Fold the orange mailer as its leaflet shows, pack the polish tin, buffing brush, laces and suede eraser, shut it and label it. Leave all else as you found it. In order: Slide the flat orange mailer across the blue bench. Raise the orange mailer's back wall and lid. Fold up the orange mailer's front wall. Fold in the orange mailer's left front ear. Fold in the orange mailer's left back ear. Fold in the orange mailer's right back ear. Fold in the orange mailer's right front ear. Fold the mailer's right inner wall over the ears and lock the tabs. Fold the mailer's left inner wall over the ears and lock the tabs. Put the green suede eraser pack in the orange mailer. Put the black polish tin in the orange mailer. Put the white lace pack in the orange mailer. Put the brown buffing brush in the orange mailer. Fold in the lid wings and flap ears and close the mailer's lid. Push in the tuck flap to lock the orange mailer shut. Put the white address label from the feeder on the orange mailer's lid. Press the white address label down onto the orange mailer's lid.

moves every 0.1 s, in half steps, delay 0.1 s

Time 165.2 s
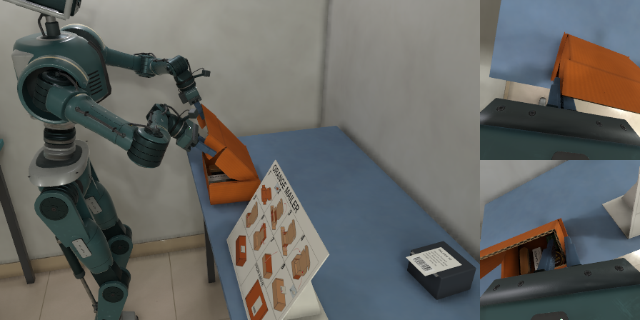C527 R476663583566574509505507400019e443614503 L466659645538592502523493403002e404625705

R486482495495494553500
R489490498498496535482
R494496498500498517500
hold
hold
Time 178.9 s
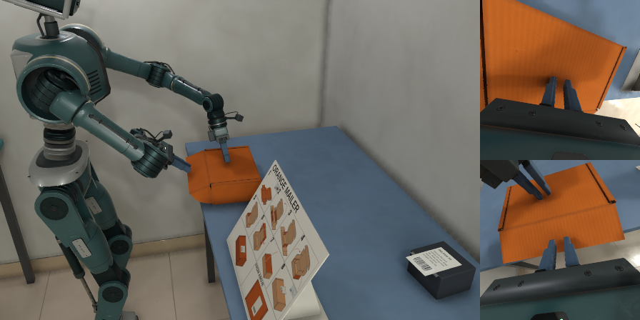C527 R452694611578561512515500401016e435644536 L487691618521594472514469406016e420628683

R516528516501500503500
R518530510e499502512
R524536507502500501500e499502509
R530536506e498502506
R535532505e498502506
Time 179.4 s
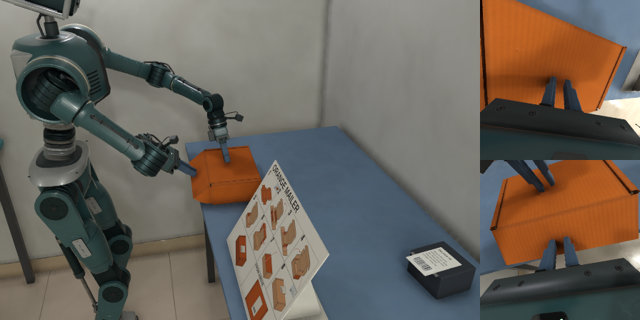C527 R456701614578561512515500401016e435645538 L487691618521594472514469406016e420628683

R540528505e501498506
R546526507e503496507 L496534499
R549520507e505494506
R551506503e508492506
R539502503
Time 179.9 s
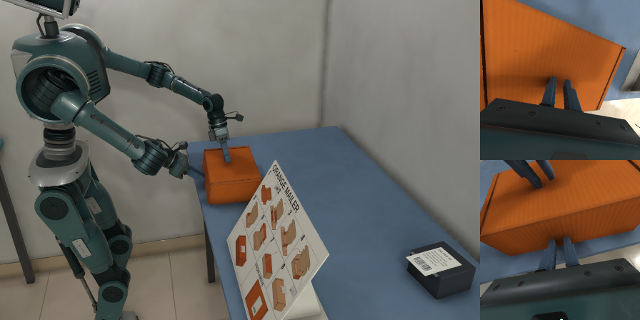C527 R465707616578562512515500401016e435644540 L487691619522593472514468406016e420628682

hold
hold
R515490474 L489512498
R505484450 L498488496
R491480431e509486438 L507462497e513476499
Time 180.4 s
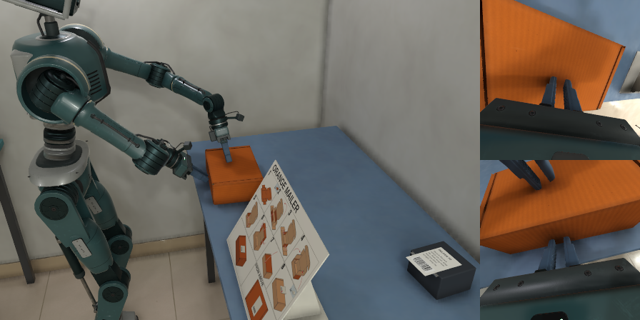C527 R466707614577562513516500401016e436644538 L488691618523593472514468406016e420628682

R476478428499500497510e506484434 L514440500e515466503
R477476438498500499500e504484442 L507452512
R486472454e503484456 L496472527
R501450460496504502500e511474459 L482482555
R511426459e518460456 L471484582
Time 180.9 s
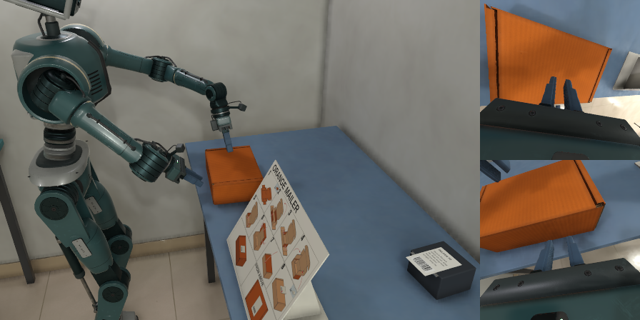C527 R462700598578562512516500401026e437640523 L489681621520594472515469406016e421622685

R526404455495504504500e522444450 L462484602
R539396454497506505500e522436447 L458484607
R550390452498506503500e517430446 L455484612
R552390453496504502500e513428446 L457484606
R555390455497500501500e505428447 L465486587
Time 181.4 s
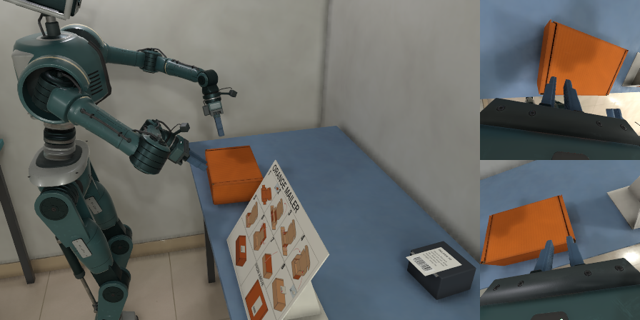C527 R470676586576565507511498401026e442625509 L480676647521594472514469406016e407619705

R555392458501500498500e497432444 L475492561
R557392456502498497500e490430444 L489496531
R557392456502496497500e482436444
R555392458505496496500e477438448
R552394460505496496500
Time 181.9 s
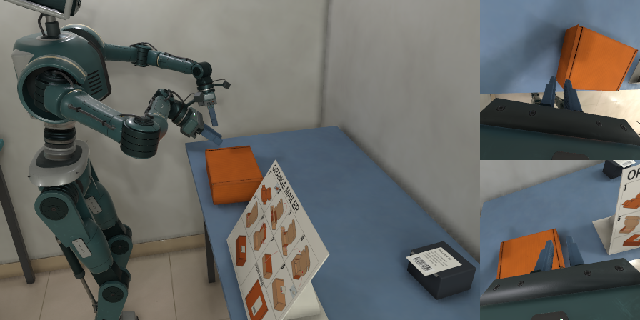C527 R485647574576564508513497401026e440607494 L475674661521594472514469406016e398616713

R541412468503496495500
R529438476502496497500
R515468486
R505488496501500498500
R500500500
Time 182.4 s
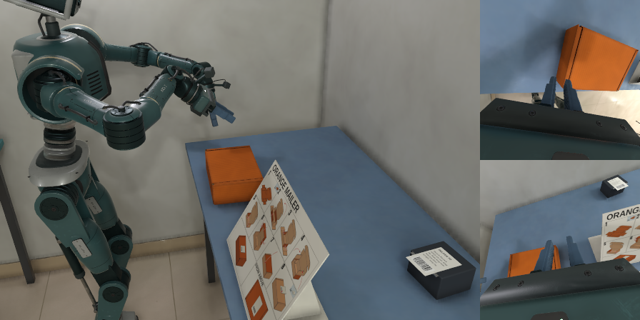C527 R494627566578562512516500401026e435597486 L475674661521594472515469406016e398616713

hold
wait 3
R497500501
hold
hold
hold
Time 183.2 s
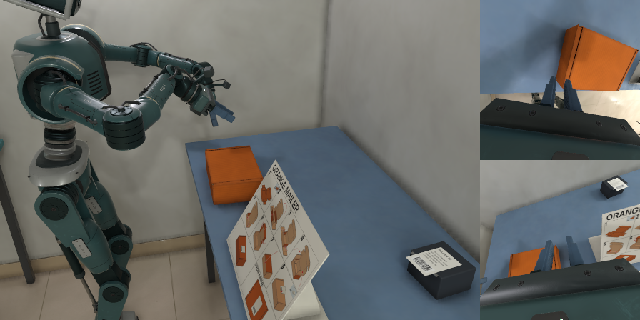C527 R494627566578561512516500401026e435597486 L475674661521594472515469406016e398616713

hold
B500498501
B500496502
L500500500 B500494503
B500492504
B500490505
B500488505
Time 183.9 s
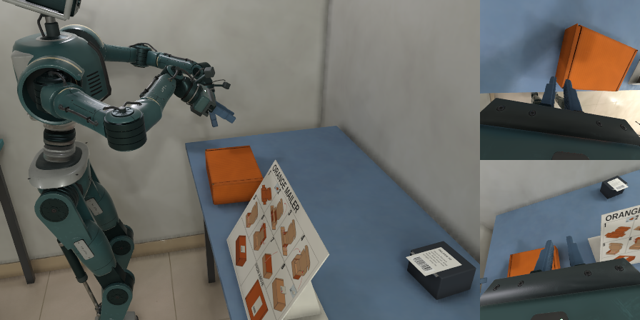C527 R494627565578561513516500401026e436597484 L474674659521594472515469406016e398616711

B500485506
B501483508
B501482509
B501480509
B500478510
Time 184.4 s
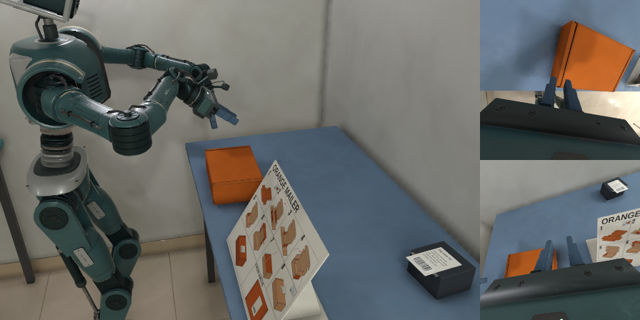C527 R497627561578561515519500402026e441597479 L474674654521594473518469407016e396616704

B500476511
B500474512
B501473513
B501471514
B501470514
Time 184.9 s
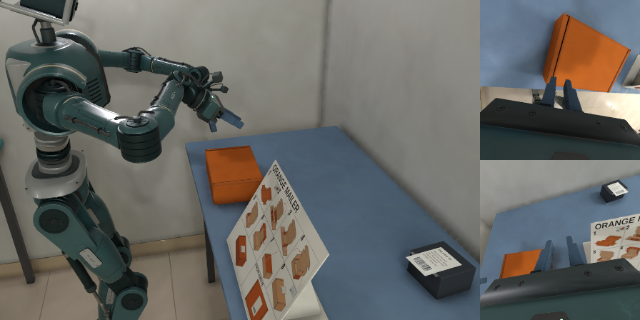C527 R501627553577561519524500403026e450597467 L474674646523594474522469408016e393616690

B501468515
R498500499 B501467515
B501466516
B501464517
B501463518
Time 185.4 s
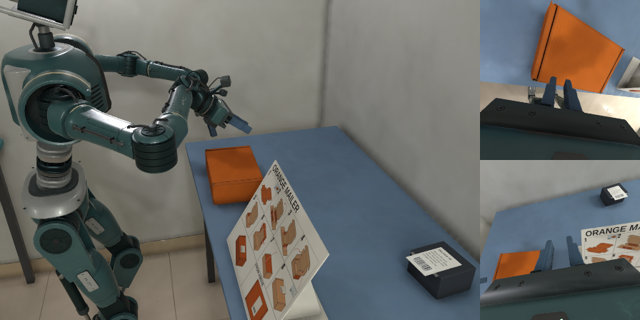C527 R506627545576561523529500404026e460597456 L474674635524594475527469409016e391616675

B501462517
B501461518
B501461518
B501460519
B502460518
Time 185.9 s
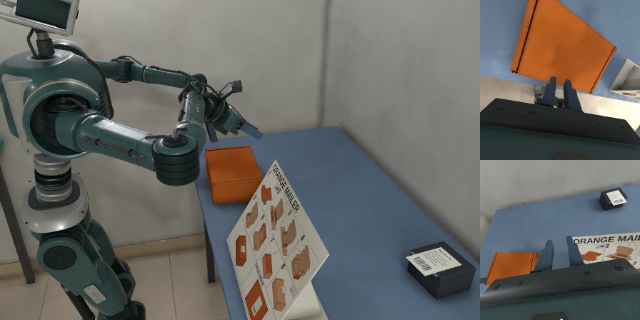C527 R513627535574561528535500406026e474597442 L476674623526594477533469411016e390616657

B502460519
B501459519
B501459520
B501458519
B502458520
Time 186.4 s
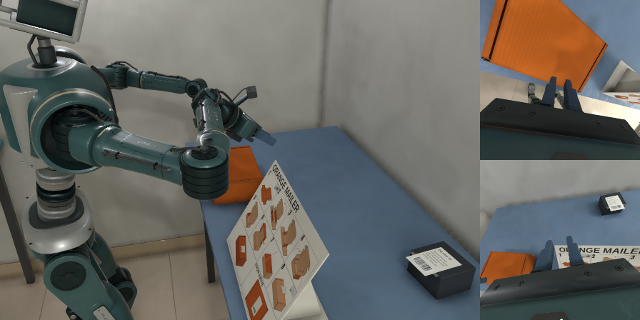C527 R522627525572561533542500409026e489597430 L478674610528594479540469414016e390616638

B501458519
B501459519
B501459519
B502461519
B502461518
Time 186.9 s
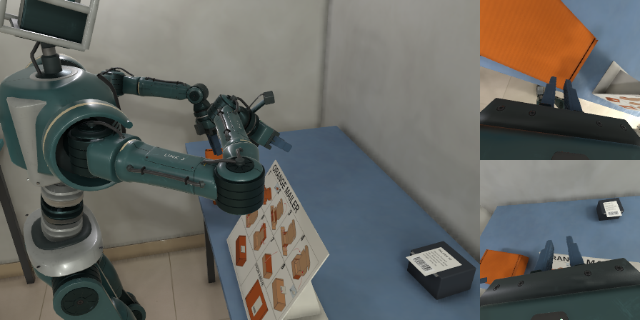C527 R530627516569561538548500412026e502597421 L480674598529594481545469416016e391616622

B501461518
B501462518
B501463518
B501464517
B501464516
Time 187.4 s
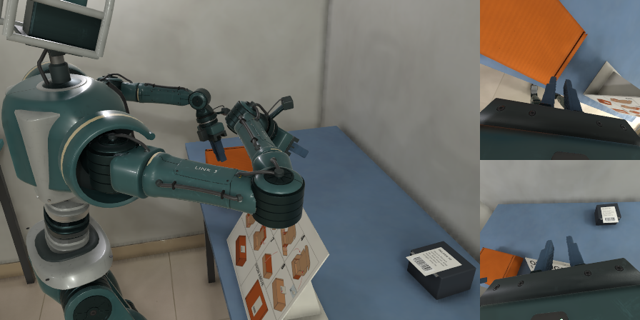C527 R539627508567561542554500416026e517597411 L484674587530594483551469420016e393616605

B501466515
B501468515
B501469515
B501470514
B501471514
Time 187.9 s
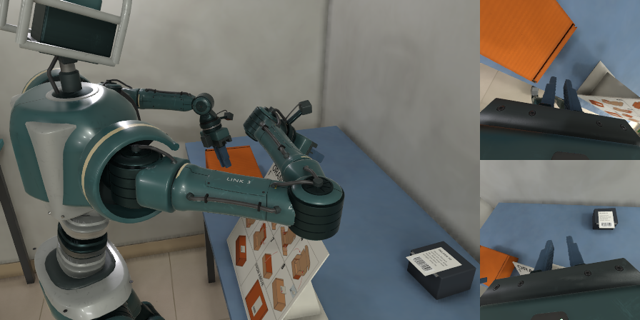C527 R547627501564561546558500419026e531597403 L488674577531594484555469423016e396616589

B500474512
B500475512
B500477511
B501478510
B501480509
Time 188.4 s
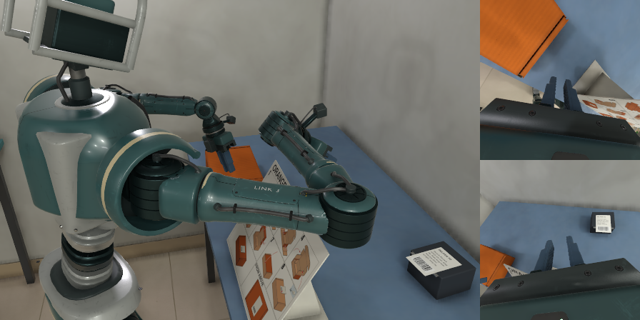C527 R555627496562561549562500422026e544597397 L492674568532594486559469426016e400616575

B501482508
B500484507
B500487506
B500489506
B500491505
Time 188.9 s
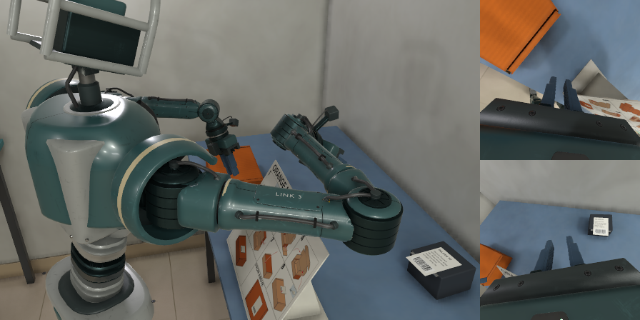C527 R559627493560561551564500424026e551597394 L494674564532594487561469427016e402616569

B500492504
B500495502
B500497501
hold
hold
